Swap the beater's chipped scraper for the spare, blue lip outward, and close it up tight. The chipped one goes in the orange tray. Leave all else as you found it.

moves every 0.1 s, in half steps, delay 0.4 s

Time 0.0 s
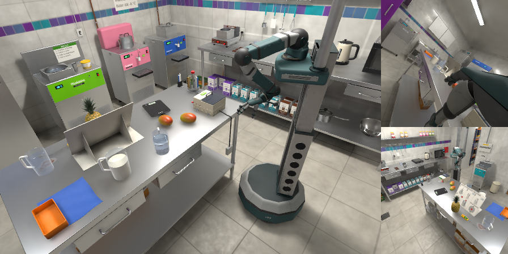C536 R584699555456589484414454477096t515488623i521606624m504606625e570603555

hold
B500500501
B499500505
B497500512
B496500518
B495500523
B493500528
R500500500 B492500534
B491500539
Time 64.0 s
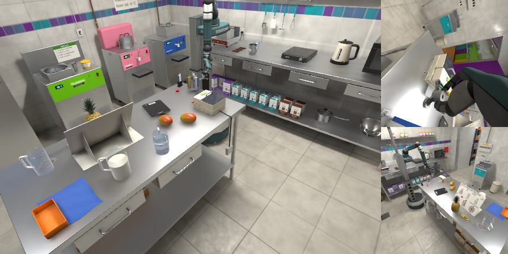C536 R519692691451583475545500411011t515528624i516564625m507544563e533561752

R506572499500500498500
R504560499
R502546498
R502534500
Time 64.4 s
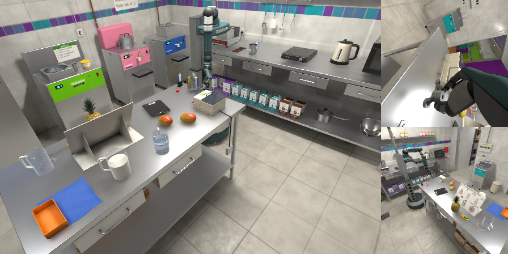C536 R521710690452584476545500411011t515528624i516564625m507544563e533576748

R502522500
hold
hold
hold
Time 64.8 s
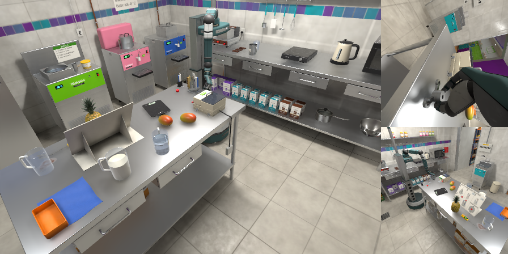C536 R521723690452584476545500411011t515528624i516564625m507544563e534589747

hold
Rt501509498i500492498
Rt501500500i500499500
Rt500498500i500502500
Rt500496500i501504500
Rt500496500
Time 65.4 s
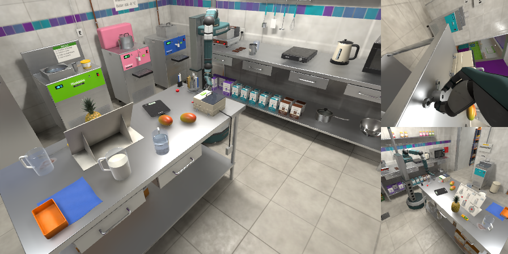C536 R521725690452584476545500411011t515528624i516564625m507544563e534592747

hold
Ri500502500m500499504
Rt500498500i499502500m500500506
R500492500i499502500m500500506
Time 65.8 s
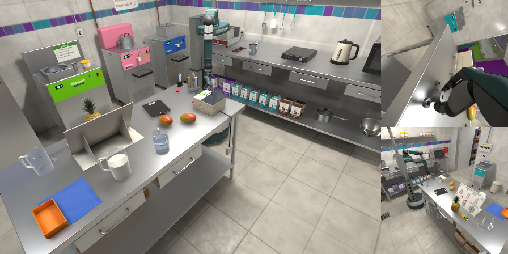C536 R521724690452584476545500411015t515525624i516567625m507544563e534592747

R500476500i499502500m500500506
R500460500m499500505
R500450500
R500460500m500500502
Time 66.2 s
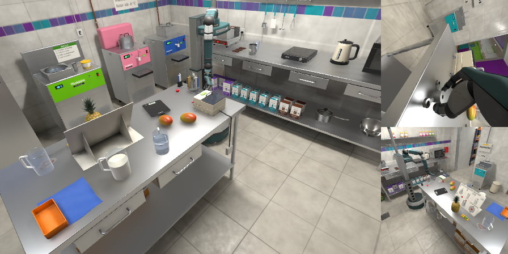C536 R521724690452584476545500411019t515522624i516570625m507543566e534592747

hold
R498496500m500500501
hold
hold
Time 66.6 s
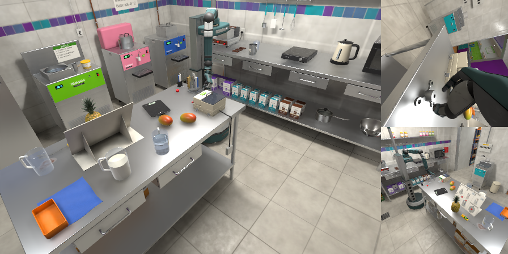C536 R522717690452584476545500411021t515521624i515572625m506543573e534585747

R500500500t500499501i500502501m500500501
Rt500492502i501510502m500501509
Rt500480502i502520502m498514535
Rt500472499i503525500m497537548
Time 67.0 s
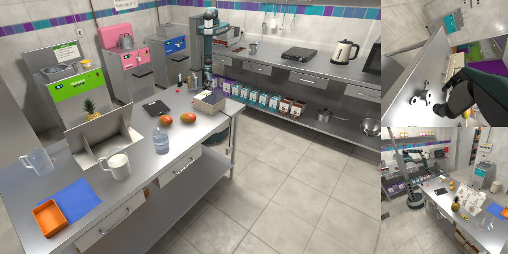C536 R521715690452584476545500411022t515521624i515572625m506543574e534582748

Rt500474497i505522498m498558540
Ri504515497m500545519
Rm501528503
Rm501513499
hold
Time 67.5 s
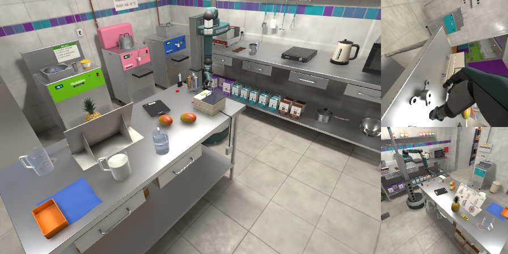C536 R521715690452585476545500411065t515499626i518595627m504563616e534582748

R498486500t500511501i500486501m500488500
R496462501i500488501m500488500
R496444503500502500500t500515501i500487500m500488500
R494434503t500512500i500489500m500488500
